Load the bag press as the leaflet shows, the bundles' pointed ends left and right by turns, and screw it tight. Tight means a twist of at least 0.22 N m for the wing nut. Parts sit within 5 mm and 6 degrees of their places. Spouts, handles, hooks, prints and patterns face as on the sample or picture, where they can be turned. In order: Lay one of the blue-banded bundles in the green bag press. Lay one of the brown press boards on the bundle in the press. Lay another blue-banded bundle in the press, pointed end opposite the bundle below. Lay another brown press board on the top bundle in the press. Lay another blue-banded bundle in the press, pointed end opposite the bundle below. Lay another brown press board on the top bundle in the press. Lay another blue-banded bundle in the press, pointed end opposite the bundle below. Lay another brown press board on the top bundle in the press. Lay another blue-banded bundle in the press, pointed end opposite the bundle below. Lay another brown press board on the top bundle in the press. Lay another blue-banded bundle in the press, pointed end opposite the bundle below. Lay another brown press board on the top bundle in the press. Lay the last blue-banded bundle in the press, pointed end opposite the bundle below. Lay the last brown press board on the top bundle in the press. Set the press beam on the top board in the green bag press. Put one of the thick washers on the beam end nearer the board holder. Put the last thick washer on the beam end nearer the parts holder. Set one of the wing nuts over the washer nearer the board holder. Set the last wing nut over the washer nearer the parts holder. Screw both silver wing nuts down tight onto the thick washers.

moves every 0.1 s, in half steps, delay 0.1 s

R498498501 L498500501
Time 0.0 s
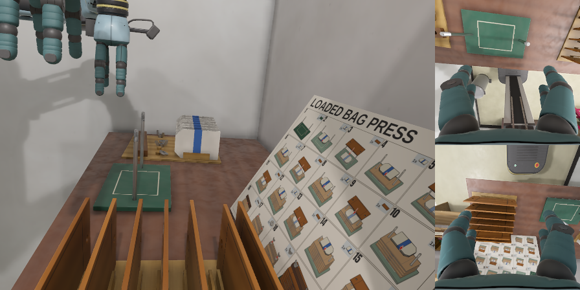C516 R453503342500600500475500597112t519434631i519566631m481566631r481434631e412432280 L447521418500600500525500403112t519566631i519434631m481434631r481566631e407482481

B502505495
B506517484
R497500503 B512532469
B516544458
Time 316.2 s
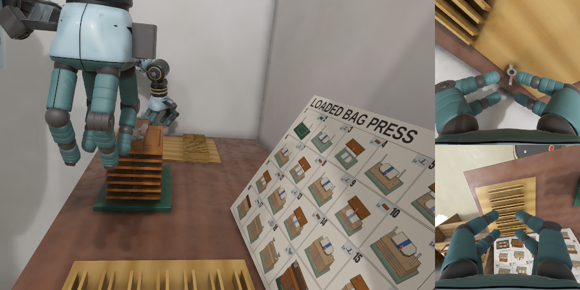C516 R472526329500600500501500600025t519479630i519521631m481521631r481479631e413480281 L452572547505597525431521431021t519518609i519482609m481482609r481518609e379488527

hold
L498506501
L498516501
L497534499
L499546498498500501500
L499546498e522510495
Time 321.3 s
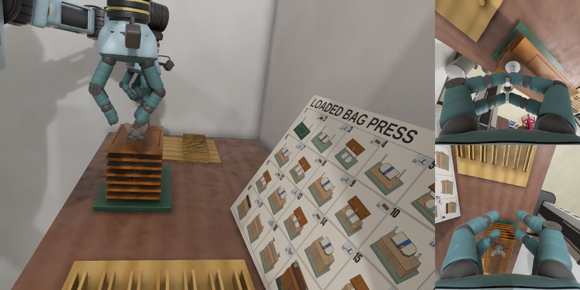C516 R466526379500600499406500466025t519479630i519521631m481521631r481479631e442479310 L452537455491599491579502438000t519507607i519493607m481493607r481507607e407488518

R479502647e546492626 L494512481496476499500e503506497
R482510629 L493512490
R483516606 L496506493
R488520571
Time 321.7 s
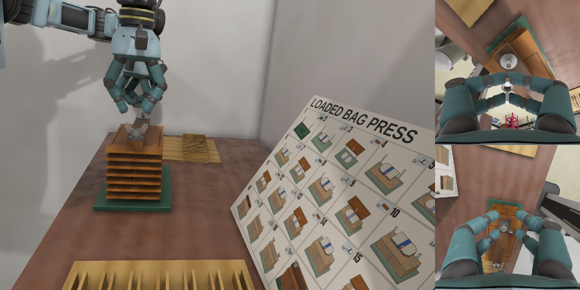C516 R463527402500600499406499466025t519479630i519521631m481521631r481479631e449479330 L451540452493599488586500450000t519507607i519493607m481493607r481507607e407489518

R492520542 Li500517485m500516486r500483482
R497514518
R497508505
hold
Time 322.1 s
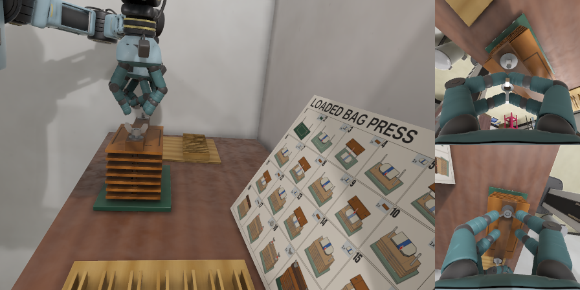C516 R462530410500600499406500466025t519479630i519521631m481521631r481479631e449480335 L451540452493599488587500450000t519507607i519493607m481493607r481507607e407489518

hold
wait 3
R499500496
R498500494
hold
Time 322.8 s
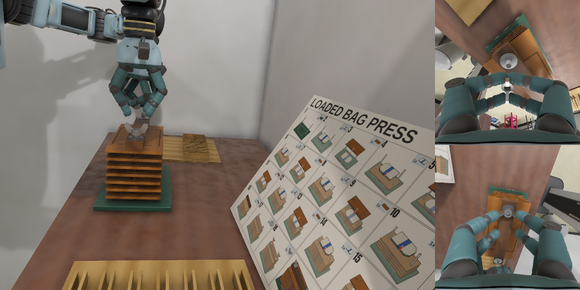C516 R462530410500600500406500466025t519479630i519521631m481521631r481479631e449480334 L451540452493599488587500450000t519507607i519493607m481493607r481507607e407489518

R499498496
hold
hold
L501500504
L505502511
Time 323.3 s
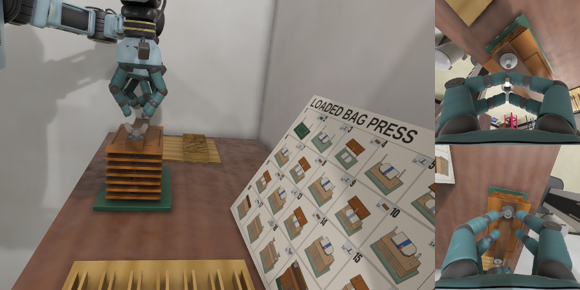C516 R462530410500600500406500466025t519479630i519521631m481521631r481479631e449480334 L451540452493599488587500450000t519507607i519493607m481493607r481507607e407489518

L512506519503500501500
L516508524
L513510521
L509510516
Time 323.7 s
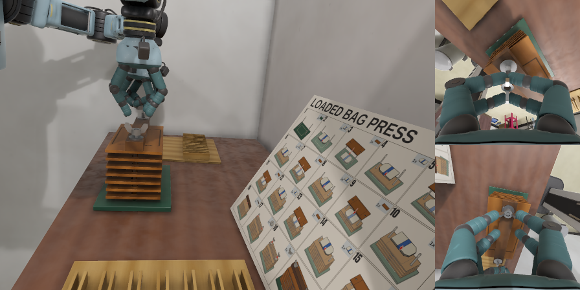C516 R462530410500600500406500466025t519479630i519521631m481521631r481479631e449480334 L453541455492599488587501450000t519507607i519493607m481493607r481507607e406489518

L504514507502500499500
L501518502
L499518498
L497516499
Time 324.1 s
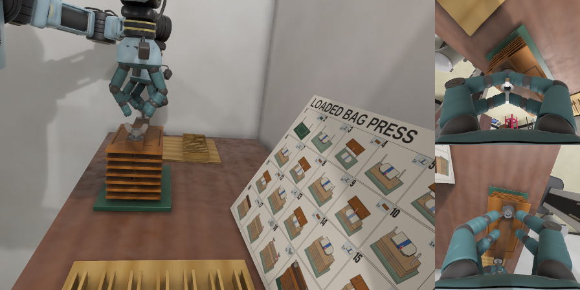C516 R462530410500600500406500466025t519479630i519521631m481521631r481479631e449480334 L454544457492599489586501450000t519507607i519493607m481493607r481507607e406490518

L497510499
hold
hold
L497502499500516500500
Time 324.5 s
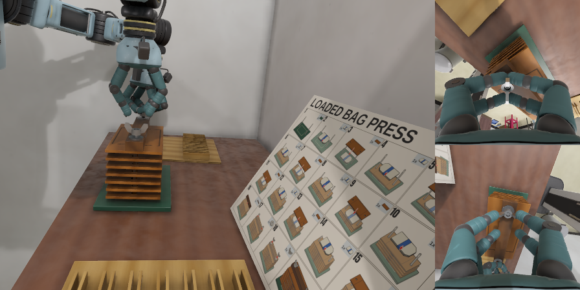C516 R462530409500600500406500466025t519479630i519521631m481521631r481479631e449480334 L454545457492599489587501450000t519507607i519493607m481493607r481507607e406491518

L497502499500532500500
L497502499500546500500
L497502499500548500500
L497502499500538500500
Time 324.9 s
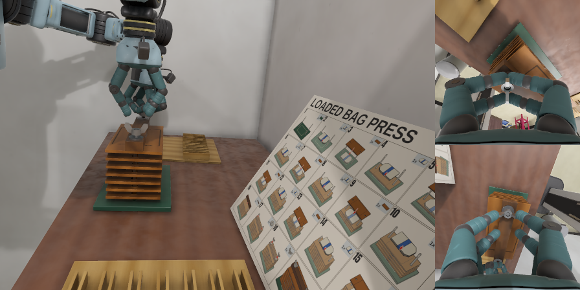C516 R462530409500600500406500466025t519479630i519521631m481521631r481479631e449480334 L454545457490599491575501434000t519507607i519493607m481493607r481507607e407491517

hold
hold
hold
hold
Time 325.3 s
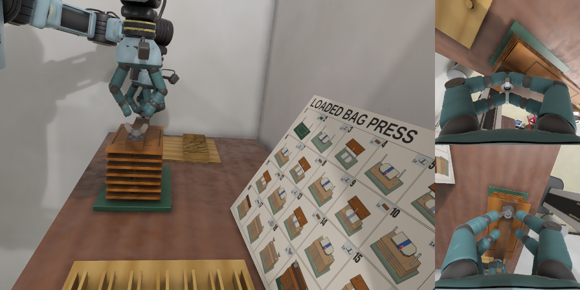C516 R462530409500600500406500466025t519479630i519521631m481521631r481479631e449480334 L454545457489599492568501427000t519507607i519493607m481493607r481507607e407491517

L497500499t500491493i500514490m500513490r500486487
Lt500497498i500505497m500505497r500495496
L497498499t500501500i500499500m500499500r500501500
L497496499t500503500i500497500m500497500r500503500
L497488499t500505500i500495500m500495500r500505500
L497480499t500512500i500488500m500487500r500512500
L497476499503500497500t500512501i500488501m500488501r500512501
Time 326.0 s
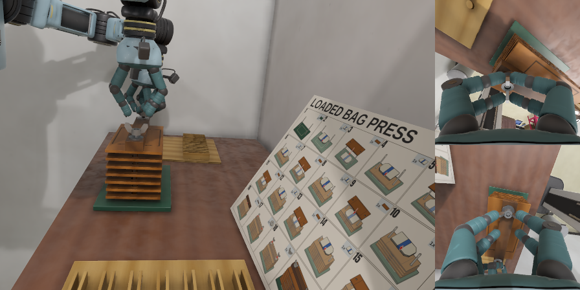C516 R462530410500600500406500466025t519479630i519521631m481521631r481479631e449480334 L454544457489599492568501427010t519513608i519487608m481487607r481513608e407490517

L497478497506500492500t500508501i500492501m500492501r500508501
L499482496509500489500t500502501m500497501
L499486498510500486500
L500490500510500486500
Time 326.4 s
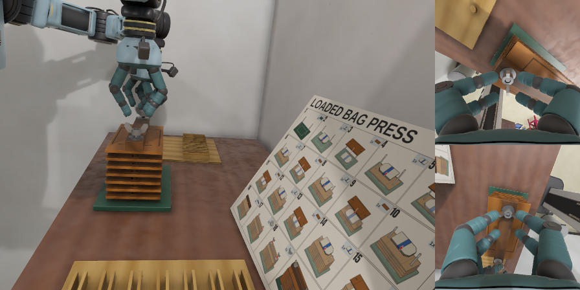C516 R462530410500600500406500466025t519479630i519521631m481521631r481479631e449480334 L454541457494600496568501427025t519521609i519480609m481479608r481520609e407489517

L498492501509498489500
L497490499506490492500
L497486499505476496500
L499488498501440497500
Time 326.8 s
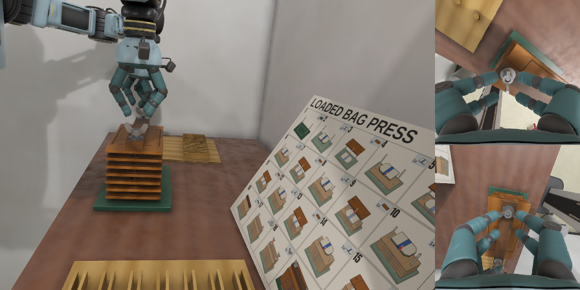C516 R462530410500600500406500466025t519479630i519521631m481521631r481479631e449480334 L454539457500600500572500430025t519520609i519480609m481479609r481520609e407489517

L499492498502402499500
L499496496500374500500e501496502
L497498497500364500500
L497500499500360500500
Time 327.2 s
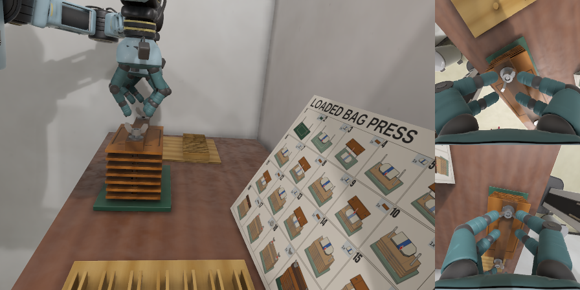C516 R462530410500600500406500466025t519479630i519521631m481521631r481479631e449480334 L455538457500600500599500483025t519520609i519480609m481479609r481520609e407488517

L497500499500358500500
L497500499500358500500
L499498498500358500500
L499498496500358500500
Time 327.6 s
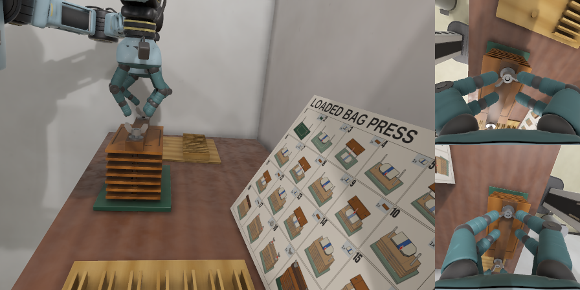C516 R462530410500600500406500466025t519479630i519521631m481521631r481479631e449480334 L454538457500600500581500558025t519520609i519480609m481479609r481520609e407489517

L497498497500358500500e502498499
L497500499500358500500
L497498499500364500500
L497498499500394500500
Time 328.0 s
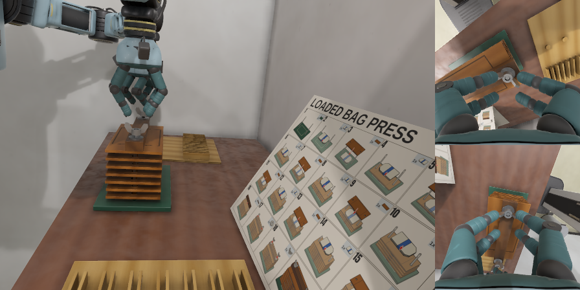C516 R462530410500600500406500466025t519479630i519521631m481521631r481479631e449480334 L454538457500600500516500599025t519520609i519480609m481479609r481520609e407489517

L497498499500430500500
L497500499500460500500
L499500498500474500500
L499500498500478500500
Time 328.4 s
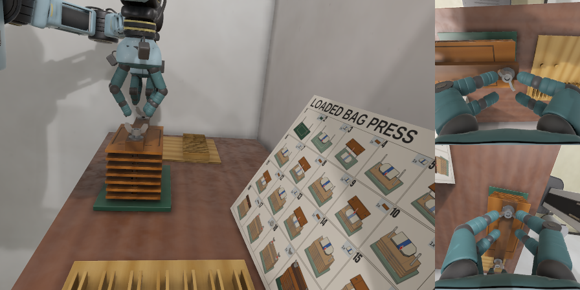C516 R462530410500600500406500466025t519479630i519521631m481521631r481479631e449480334 L454539457500600500483500599025t519520609i519480609m481479609r481520609e407489517

L499498498500480500500
L497498499500480500500
L497498497500480500500
L497498497500480500500
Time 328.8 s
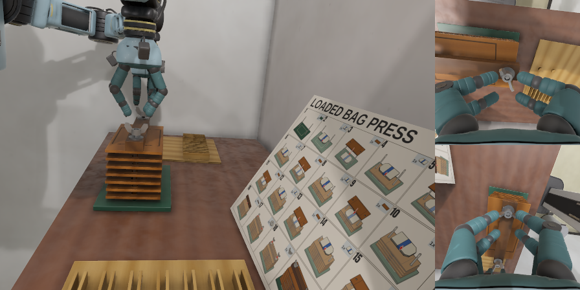C516 R462530410500600500406500466025t519479630i519521631m481521631r481479631e449480334 L455538457500600500472500596025t519520609i519480609m481479609r481520609e407489517

L497498499500480500500
L499498498500480500500
L502496487503486497500e512550484
L502496487501484497500e508624460
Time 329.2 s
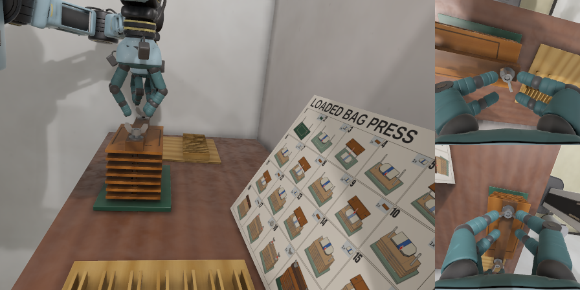C516 R462530410500600500406500466025t519479630i519521631m481521631r481479631e449480334 L455538457500600500462500593025t519520609i519480609m481479609r481520609e408491517

L497500497500482500500e496650453
L494504508499482503500
Le488560481
hold
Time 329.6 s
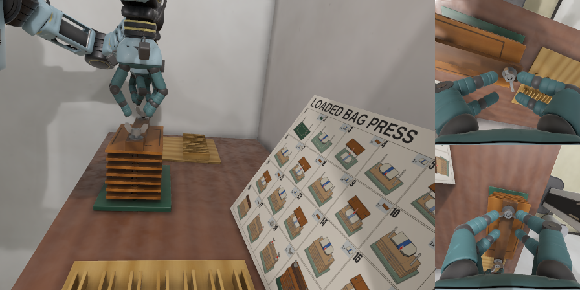C516 R462530409500600500406500466025t519479630i519521631m481521631r481479631e449480334 L455538457500600500455500589025t519520609i519480609m481479609r481520609e407509511

hold
hold
L499498498
L499500498
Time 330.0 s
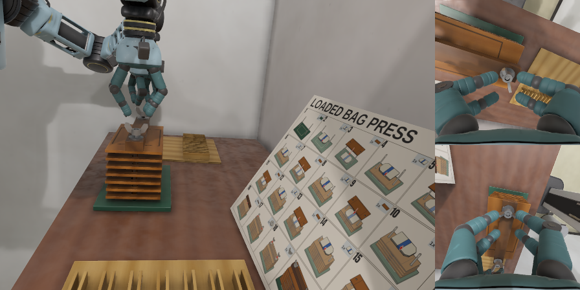C516 R462530409500600500406500466025t519479630i519521631m481521631r481479631e449480334 L454539457499600500454500589025t519520609i519480609m481479609r481520609e407510511

R497504497 L497512499e496494508
R496510495 L497526499499500498500e493490511
R496514493 L497530499e491492511
R496518493 L497526499499506498500
R498524494 L497514499500542500500
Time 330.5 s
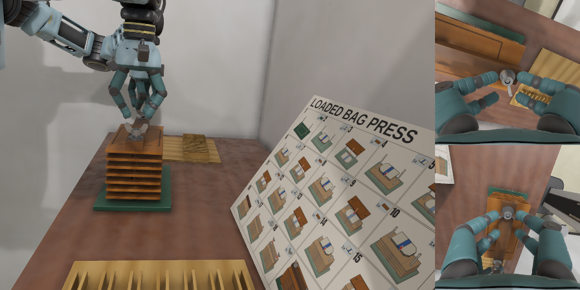C516 R462532409500600500406500466025t519479630i519521631m481521631r481479631e449481334 L455542457500600500454500589025t519520609i519480609m481479609r481520609e406509512

R499532496 L497506499500586500500
R497530497 L497500499500618500500e502472512
R497524499502508499500 L497500499500634500500
R497514499502544499500 L497498499500638500500
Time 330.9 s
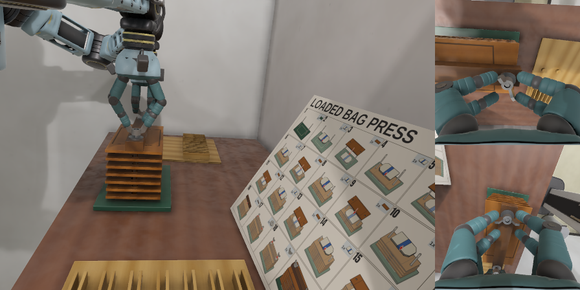C516 R462537409500600500406500466025t519479630i519521631m481521631r481479631e449483333 L454544457500600500498500600025t519520609i519479609m481479609r481521609e406506514

R497508499500588500500e500500500 L497498499500640500500
R497502499500622500500 L497498499500640500500
R497500499500638500500 L497500499500640500500
R497498499500644500500 L497498499500640500500
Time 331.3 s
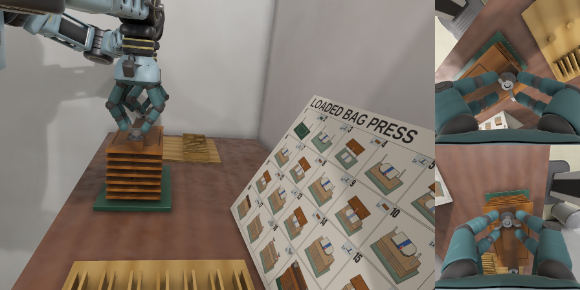C516 R462538409500600500401500513025t519479630i519521631m481521631r481479631e449484333 L454544457500600500569500573025t519520609i519479609m481479609r481521609e406504514

R497498497500644500500 L497498499500640500500
R499498496500646500500e500500500 L497498499500640500500
R497498497500646500500 L497498499499640498500
R497498499500646500500 L497498499499642498500
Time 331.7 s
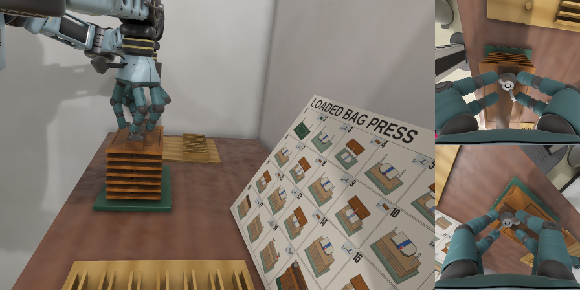C516 R462538409500600500440500580025t519479630i519521631m481521631r481479631e449484333 L454544457499600500600501503025t519520609i519479609m481479609r481521609e406502515

R497500499500644500500 L497500497499642498500
R497500499500644500500t500500501r500500501e499504498 L499500496500642500500r500499500
R497498497500644500500 L497498499500640500500
R497498497500646500500 L497498499500640500500
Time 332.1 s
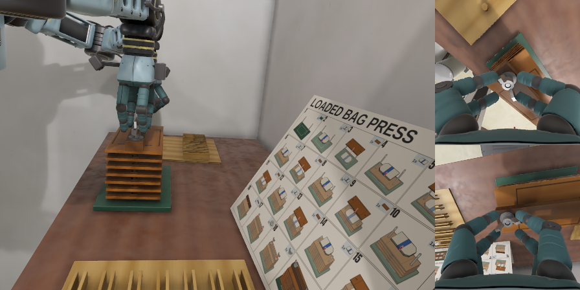C516 R462538409500600500517500599025t519479631i519521631m481521631r481479631e449485334 L454544457500600500573500431025t519520609i519479609m481479609r481521609e406501515

R497498499500646500500e500500500 L497498499499640498500
R499500498500646500500 L497498499499640498500
R497500499500646500500 L497498499499640498500
R497500499499646498500 L497498499500640500500e504486501
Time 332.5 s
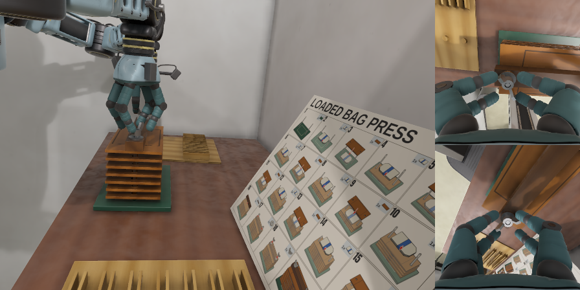C516 R462538409499600500583501556025t519479631i519521631m481521631r481480631e449485334 L454544457500600500503500400025t519520609i519479609m481479609r481521609e406499516

R497498499499646498500 L497500499500640500500r500499500
R499498498499644498500e500498500 L497500499500640500500
R499500496502644499500 L497500499500640500500
R499500496502646499500 L497498499500640500500
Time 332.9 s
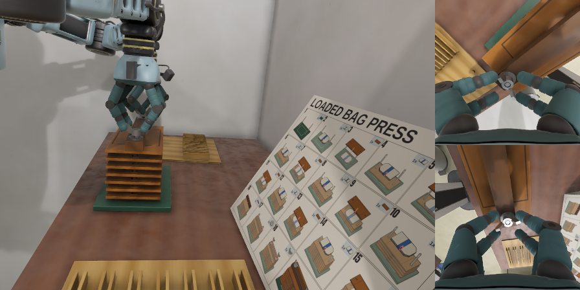C516 R462538409500600499598500478025t519479631i519521631m481521631r481480632e449485334 L454544457500600500432500427025t519520609i519479609m481479609r481521609e406497516

R497500497500646500500r500499499 L499498498500640500500
R497498499500646500500r500500499 L499498498500640500500
R499498498500640500500e500500500 L499498498500642500500
R508498500500610500500 L497498499500642500500
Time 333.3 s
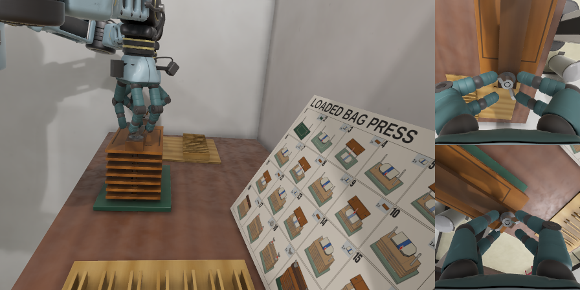C516 R462538409500600500552500414025t519479631i519520631m481521631r481479631e449487333 L454544457500600500400500496025t519520609i519479609m481479609r481521609e407497516

R516498499500574500500 L499498496500636500500
R517498501500538500500 L507498487500606500500
Rr500501500 L515500481500572500500
L515500481500538500500
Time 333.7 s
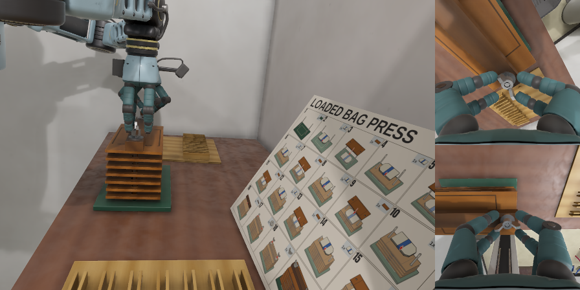C516 R464538409499600500513500401025t519479631i519520631m481521631r481479631e449486334 L455544457500600500421500561025t519520609i519479609m481479609r481521610e408496516

hold
L502498493
R501500497 Lr500499499
Rr500501500
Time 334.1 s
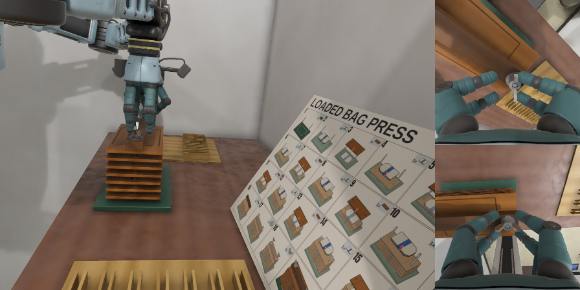C516 R464538409500600500511500401025t519479631i519520631m481521631r481479631e449486334 L456544455500600500429500570025t519520609i519479609m481479609r481521610e409497514

Rm500499501
R494492495 L494492502
R484478495r500501501 L487478510
R479470494499496498500 L483470514500494500500
R482468495500486500500r500501500 L485468511500486500500
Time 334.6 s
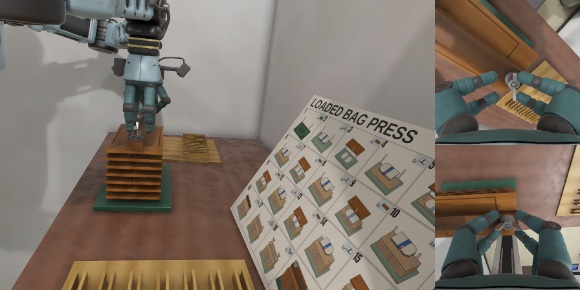C516 R464536409500600500511500401025t519479631i519520631m481520632r481480631e449485334 L456542456500600500428500570025t519520609i519479609m481479609r481521609e408495516

R489478497500458500500 L489476505500458500500
R493488498500418500500m500500499r500500499 L494486502502418499500
R497494499500382500500 L497496499502382499500
R499498498500362500500r500499500e500498500 L499498498500362500500
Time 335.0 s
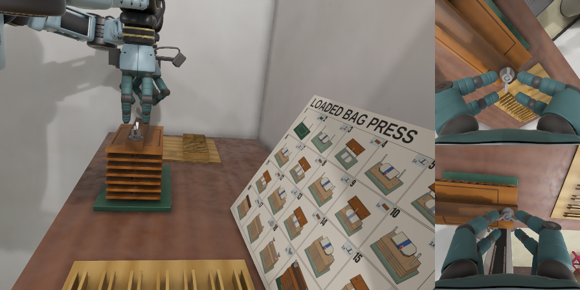C516 R462533409500600500538500407025t519479631i519520631m481520631r481480631e449485333 L454539457500600500412500547025t519520609i519479609m481479609r481520609e407495516

R499498498500354500500m500501500 L499498496500354500500
R497498499500352500500 L497498499500352500500
R497498499500352500500e501492502 L497500499500352500500
R497500499500352500500 L497500499500350500500
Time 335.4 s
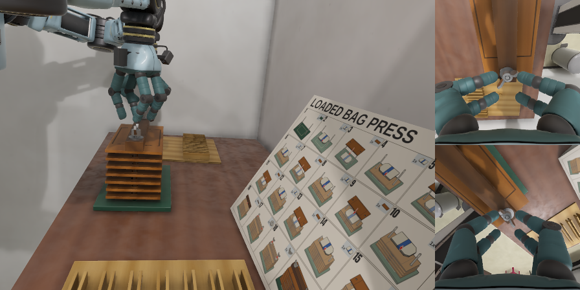C516 R462533409500600500593500463025t519479631i519520631m481520631r481480631e449484334 L454538457500600500405500469025t519520609i519479609m481479609r481520609e407496516

R497500499500352500500 L497498499500350500500e500502500
R497500497500350500500 L497498499500350500500
R497498497500350500500 L497498499502352499500
R499498496500352500500 L499498498502352499500
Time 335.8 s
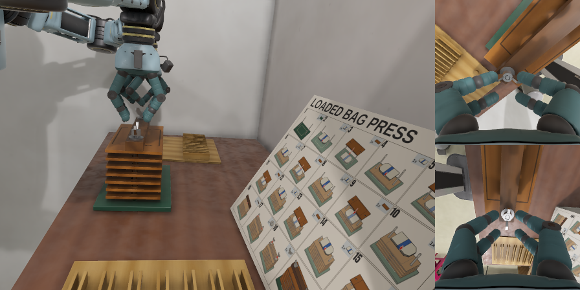C516 R462533409500600500590500544025t519479631i519520631m481521631r481480631e449484334 L454539457500600500459499409025t519520609i519479609m481479609r481520609e407496516

R499500498500352500500e500500500 L499500496502352499500
R499500498500352500500 L499500496500350500500
R497500499500352500500 L497500497500350500500
R497498499500352500500 L497498499500350500500
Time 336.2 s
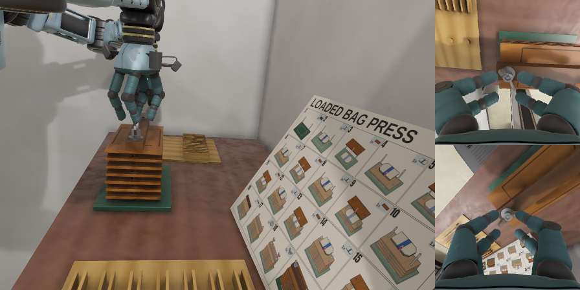C516 R462533409500600500529500596025t519479631i519520631m481521631r481480631e449484333 L454539457500600500539500408025t519520609i519479609m481479609r481520609e407497516

R497498499500350500500e501494502 L497498499500352500500
R497498499500350500500 L497498499500352500500
R497500497500350500500 L497498499502352499500
R497500497500352500500 L497498499502350499500e503502497
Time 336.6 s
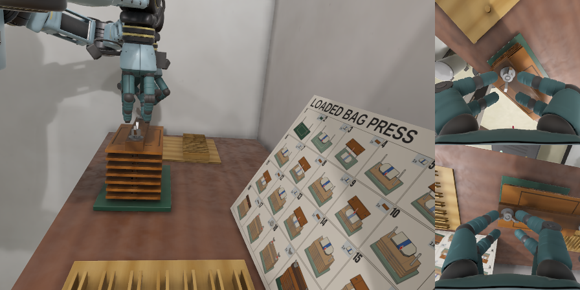C516 R462533409500600500448500586025t519479631i519520631m481521631r481480631e449483333 L454539457500600499594500467025t519520609i519479609m481479609r481520609e407499515

R497500499500352500500 L499498498502350499500
R499498498500352500500 L499500496500350500500
R497498499500352500500e501496502 L497500497500352500500
R497498499500352500500 L497500499500352500500
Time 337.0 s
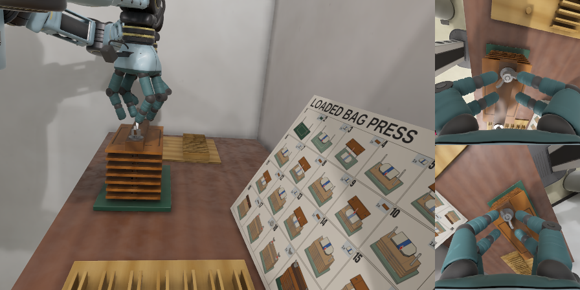C516 R462533409500600500402500520025t519479631i519520631m481521631r481480631e449483334 L454539457500600500588500548025t519520609i519479609m481479609r481520609e407499515

R497500499500376500500 L497498499500352500500
R497500499502420499500 L497498499500352500500
L499498498500350500500
L497500499500350500500
